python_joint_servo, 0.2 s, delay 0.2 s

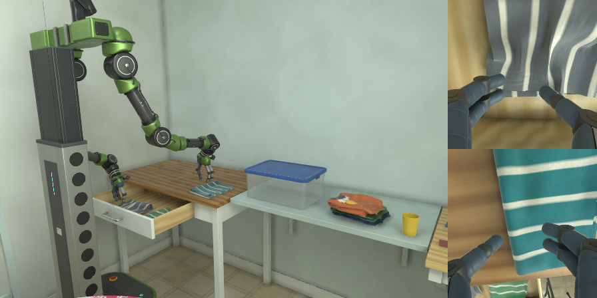R joints 12 20 63 40 -90 80, 576 -254 848, 0 0 -100, -7 -100 0, 51, tips 0 -34 145, 12 33 146, -12 34 146. L joints 0 -25 90 43 -71 67, 263 151 728, 7 0 -100, -8 -100 -1, 44, tips 0 31 145, 12 -30 146, -12 -31 147. Torso joints 744. Base. Camera -814 -1507 1400, 77 61 -20, 62 -79 -2
right.servo_j([0.209, 0.352, 1.108, 0.691, -1.573, 1.391])
right.gripper.move(0.051)
right.move_thumb(0.000, -0.034, 0.145)
right.move_index(0.012, 0.033, 0.146)
right.move_middle(-0.012, 0.034, 0.146)
left.servo_j([0.009, -0.433, 1.567, 0.744, -1.243, 1.164])
left.gripper.move(0.044)
left.move_thumb(0.000, 0.031, 0.145)
left.move_index(0.012, -0.030, 0.146)
left.move_middle(-0.012, -0.031, 0.147)
torso.move(0.744)
base.move(0.000, 0.000, 0.000)

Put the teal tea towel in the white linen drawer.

right.move_thumb(0.000, -0.035, 0.145)
left.servo_j([0.007, -0.442, 1.602, 0.738, -1.262, 1.184])
left.gripper.move(0.046)
left.move_thumb(0.000, 0.032, 0.145)
left.move_index(0.012, -0.031, 0.146)
